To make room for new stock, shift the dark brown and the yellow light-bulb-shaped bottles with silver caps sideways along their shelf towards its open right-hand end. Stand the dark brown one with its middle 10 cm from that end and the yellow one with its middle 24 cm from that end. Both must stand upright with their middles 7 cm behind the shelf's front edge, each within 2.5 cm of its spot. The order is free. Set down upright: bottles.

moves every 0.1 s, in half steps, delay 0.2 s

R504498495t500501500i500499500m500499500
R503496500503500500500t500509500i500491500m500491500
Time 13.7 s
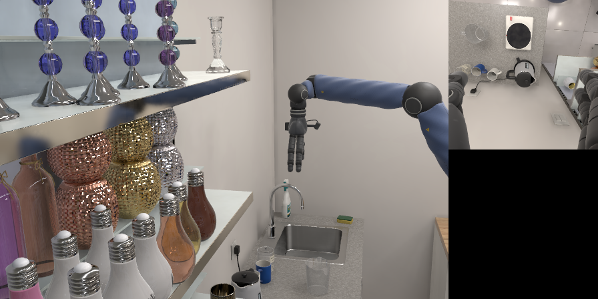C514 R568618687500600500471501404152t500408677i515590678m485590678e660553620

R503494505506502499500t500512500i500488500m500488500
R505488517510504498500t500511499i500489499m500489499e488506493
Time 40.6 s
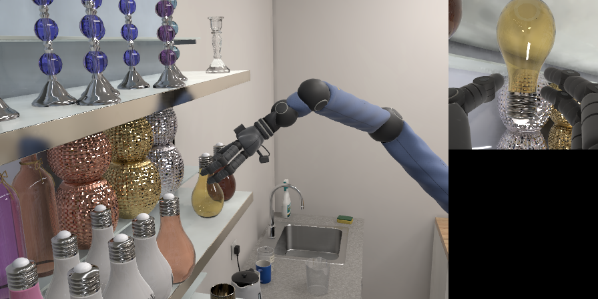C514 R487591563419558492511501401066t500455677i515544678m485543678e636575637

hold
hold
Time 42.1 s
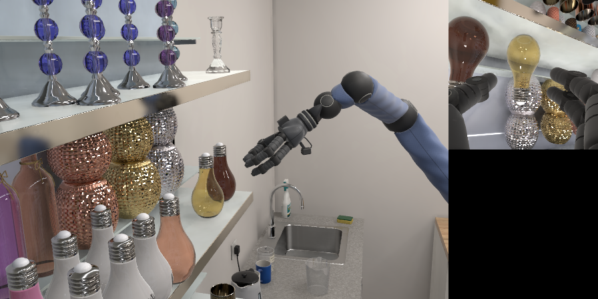C514 R520586566419557492511501401074t500451677i515547678m485547678e655570653

R509498495
hold
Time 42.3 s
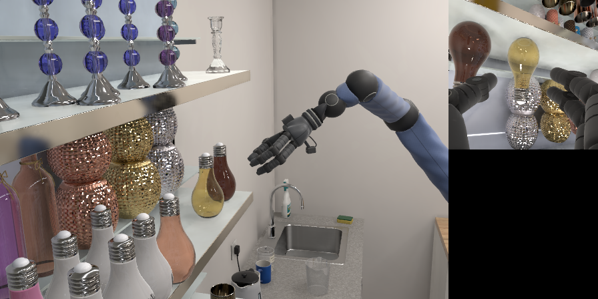C514 R522586567419558492511500401074t500451677i515547678m485547678e656570654

hold
hold
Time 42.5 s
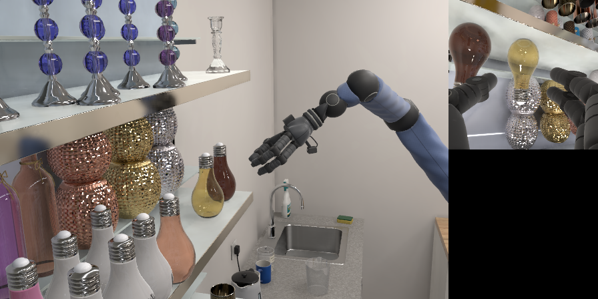C514 R522586567419558492511500401074t500451677i515547678m485547678e656570654

hold
hold
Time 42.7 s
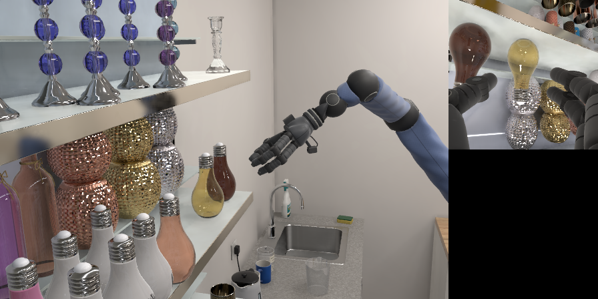C514 R522586567419558492511500401074t500451677i515547678m485547678e656570654

hold
hold
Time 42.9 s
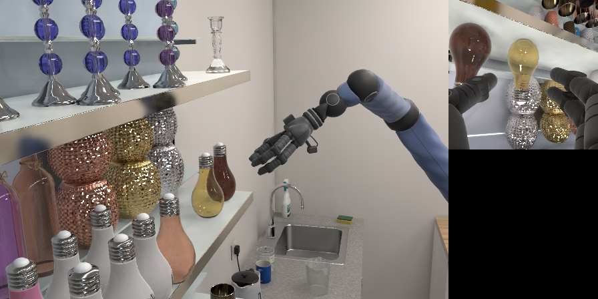C514 R522586567419558492511500401074t500451677i515547678m485547678e656570654

hold
hold
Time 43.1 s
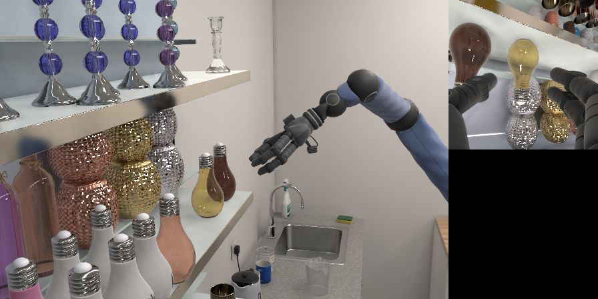C514 R522586567419558492511500401074t500451677i515547678m485547678e656570654

done
